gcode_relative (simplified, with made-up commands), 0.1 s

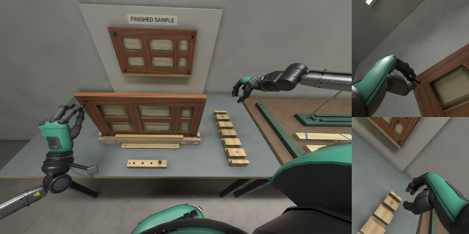R 465 -460 992, 18 -2 -98, 97 -14 18, 24, tips 15 27 125, 24 66 126, 6 66 126, -10 40 66, -21 39 59. L 504 193 1038, 95 -30 1, 1 0 -100, 7, tips 15 -34 124, 24 -57 126, 6 -57 125, -10 -42 58, -22 -41 52. Base. Head -18 41. Camera 122 -26 1326, 65 -23 -72, -31 -95 3

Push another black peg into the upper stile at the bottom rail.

T1 G91 G1 X0.0 Y0.0 Z0.0 A0.0 B0.0 C0.0 S24.5
T2 G91 G1 X2.6 Y-0.7 Z-0.3 A0.0 B0.0 C0.0 S0.0
